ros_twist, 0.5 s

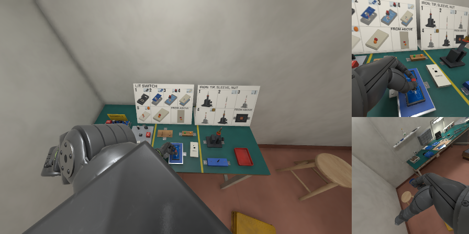R 460 -347 664, 91 16 -37, 7 -97 -25, 81, tips 13 -10 103, 18 89 104, 3 90 105, -11 90 102, -24 88 86. L 304 261 69, 48 -50 -72, -68 -73 5, 0, tips 13 -29 104, 14 -46 105, 5 -37 58, -8 -35 51, -18 -34 46. Base. Head 45 51. Camera 104 54 748, 44 45 -78, 71 -70 0

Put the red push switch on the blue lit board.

right_twist: {linear: {x: 0.000, y: 0.000, z: 0.000}, angular: {x: 0.00, y: 0.00, z: 0.00}}
right_gripper: {position: 0.081}
right_thumb: {thumb_x: 0.000, thumb_y: 0.000, thumb_z: 0.000}
right_index: {index_x: 0.000, index_y: 0.000, index_z: 0.000}
right_middle: {middle_x: 0.000, middle_y: 0.000, middle_z: 0.000}
right_ring: {ring_x: 0.000, ring_y: 0.000, ring_z: 0.000}
right_little: {little_x: 0.000, little_y: 0.000, little_z: 0.000}
left_twist: {linear: {x: 0.000, y: 0.001, z: -0.032}, angular: {x: 0.02, y: 0.00, z: -0.02}}
left_gripper: {position: 0.000}
left_thumb: {thumb_x: 0.000, thumb_y: 0.000, thumb_z: 0.000}
left_index: {index_x: 0.000, index_y: 0.000, index_z: 0.000}
left_middle: {middle_x: 0.000, middle_y: 0.000, middle_z: 0.000}
left_ring: {ring_x: 0.000, ring_y: 0.000, ring_z: 0.000}
left_little: {little_x: 0.000, little_y: 0.000, little_z: 0.000}
cmd_vel: {linear: {x: 0.000, y: 0.000}, angular: {z: 0.000}}
head: {pan: 0.00, tilt: 0.00}
